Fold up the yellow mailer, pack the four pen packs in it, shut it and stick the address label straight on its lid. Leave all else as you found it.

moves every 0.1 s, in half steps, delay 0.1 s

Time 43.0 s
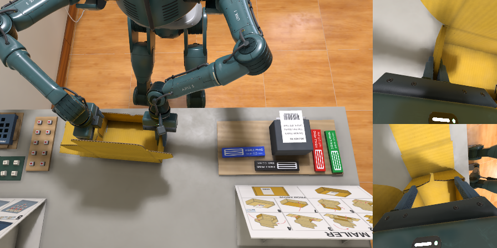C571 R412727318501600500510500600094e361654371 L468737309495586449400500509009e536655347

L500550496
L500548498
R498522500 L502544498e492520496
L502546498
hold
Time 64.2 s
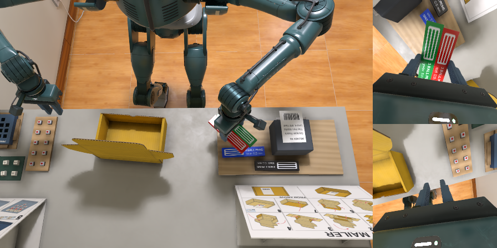C571 R381708329499598482400500509026e338655400 L525714314510599490430500429066e576648371

L369500517500466500500
L369500515500466500500
L369500513500468502500
L369500511500468502500e390490456
L369502507500468500500e382492464
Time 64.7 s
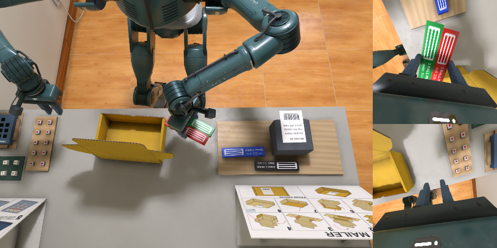C571 R381708329499598482400500509026e338655400 L490714319513599494454500411066e552643356

L368504501500468500500e373502469
L368506497500470502500e375514477
L370506493500470502500e372520487
L376514493500472502500e378526498
L388526492498476500500
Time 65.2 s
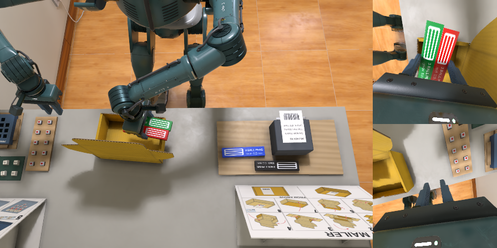C571 R381708329499598482400500509026e338655400 L455715319514599498481501402066e519645349

L424554492498484500500
L462580492
L488592493
L498590496
L502574498e492536498
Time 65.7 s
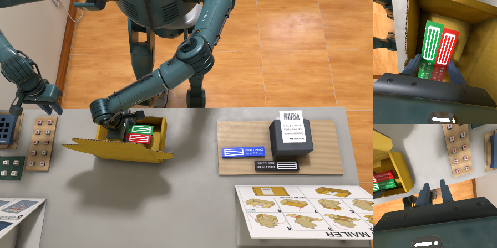C571 R381708329499598482400500509026e338655400 L441733318514599499490500400066e499658349

L502556498
L502530500
hold
hold
hold
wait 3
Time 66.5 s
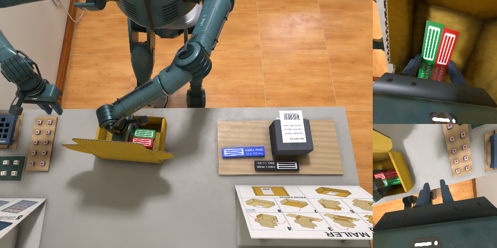C571 R381708329499598482400501509026e338655400 L441743317514599498490500400066e498664348

hold
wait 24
L500502500502500500513
hold
L500502500500500500500
hold
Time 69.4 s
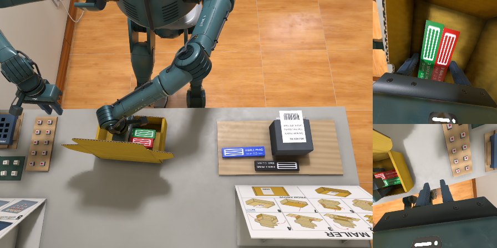C571 R381708329499598482400501509026e338655400 L441743317514599499490500400079e498664348

L502492500
L500460500
L500426500
L502408500
L506408502502500504500e522442505
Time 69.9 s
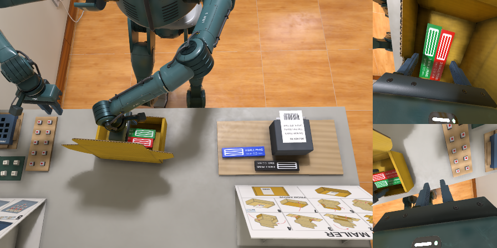C571 R381708329499598482400501509026e338655400 L441733318514599498490500400079e499660349

L521420513503500516500e562442497
L543434520503500526500
L581458514501498520500
L610482506
L624494499502496502500e617482514
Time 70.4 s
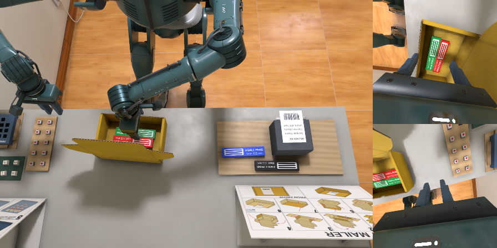C571 R381708329499598482400501509026e338655400 L454716320500600499491499400079e519646348

L626496495
L627498485
L626500475502498498500
L622502466500496498500
L620502462500496498500e572506532
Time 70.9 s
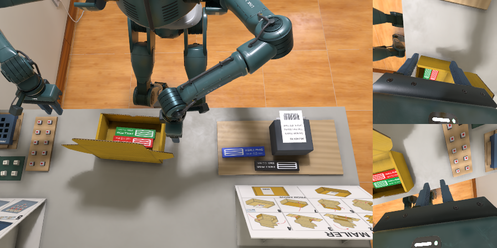C571 R381708329499598482400501509026e338655400 L487715316499600500493500400079e548645353

L620502460500496498500
L620500458
L620506460500496500500
L620512464e547520526
L614520472500498498500e539514526
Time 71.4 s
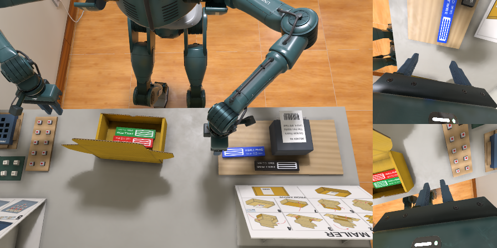C571 R381708329499598482400501509026e338655400 L518716306499600500497500400079e566649362

L601526477500498498500
L567520486
L532512494
L508502498
L502500500
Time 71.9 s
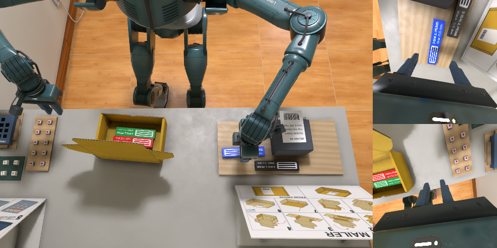C571 R381708329499598482400501509026e338655400 L537720302500600500498500400079e573653366

hold
hold
L498500500500498500472
hold
L500500500500500500500
hold
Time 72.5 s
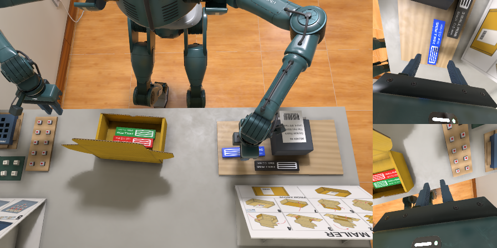C571 R381708329499598482400500509026e338655400 L537720302500600500498500400062e573653366

hold
hold
L502504500
L514530503500496500500
L526560507500492500500
L522578507500492500500
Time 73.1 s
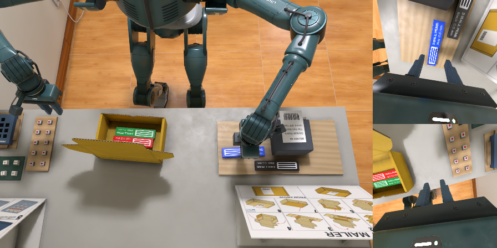C571 R381708329499598482400501509026e338655400 L539724302500600500500500400051e575656367

L508578502
L500566500e493522488
L500552500e493516490
L500528500e496506496
hold
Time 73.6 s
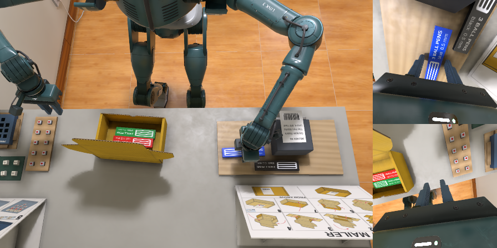C571 R381708329499598482400501509026e338655400 L541742302500600500503500400051e574661365

hold
hold
L502500500500500500460
L500500500500500500460
L500500500500500500460
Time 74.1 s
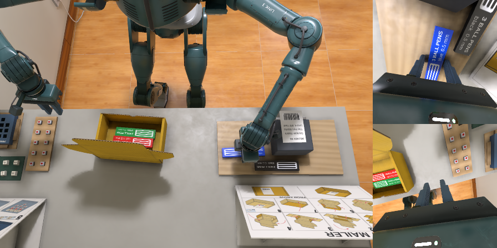C571 R381708329499598482400501509026e338655400 L541742303500600500503500400043e574661365

L500500500500500500462
hold
hold
L500492500
L500448500
L498400500
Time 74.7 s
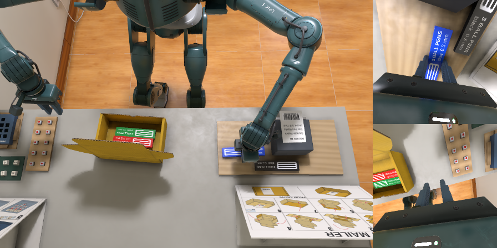C571 R381708329499598482400500509026e338655400 L541741303500600500503500400032e574661365

L486376503
L468386508e494452508
L433424518502502500500e478456493
L398464529502504500500
L380490536500506500500
